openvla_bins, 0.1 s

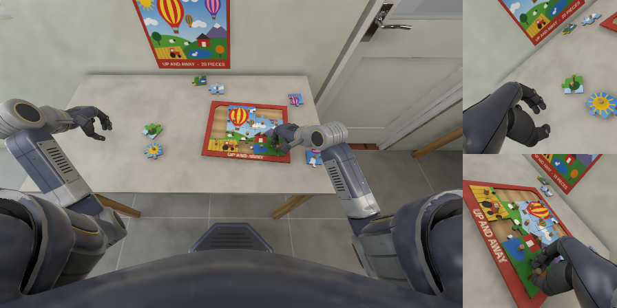R 177 -30 693, -5 50 87, -42 -80 43, 5, tips 15 36 124, 23 55 125, 6 57 125, -10 41 61, -22 40 55. L -425 -73 604, 0 47 88, 0 88 -47, 26, tips 15 -26 124, 24 -68 125, 6 -67 125, -10 -40 66, -21 -40 59. Base. Head 0 62. Camera 636, 0 -47 -88

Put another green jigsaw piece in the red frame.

128 128 128 128 128 128 0 128 128 128 128 128 128 128 128 128 128 128 128 128 128 128 128 128 128 128 128 128 70 128 128 128 128 128 128 128 128 128 128 128 128 128 128 128 128 128 128 128 128
